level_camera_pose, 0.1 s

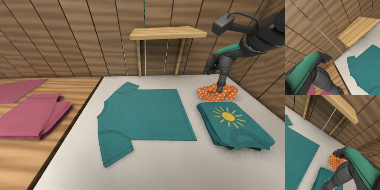R 246 195 296, -1 100 -1, 14 1 99, 96, tips 15 -12 123, 21 106 124, 4 106 125, -13 107 122, -28 104 102. L -192 -123 279, 0 100 0, -14 0 -99, 96, tips 15 12 123, 21 -106 124, 4 -106 125, -13 -107 122, -28 -104 102. Base. Camera 1193, -3 66 75, 100 4 0
R561549324499600499514501599096t500500500i500500500m500500500r500500500l500500500 L452469320500600500486500401096t500500500i500500500m500500500r500500500l500500500 B500500500

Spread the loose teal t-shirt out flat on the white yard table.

L452469319500600500485500401096 B512491546
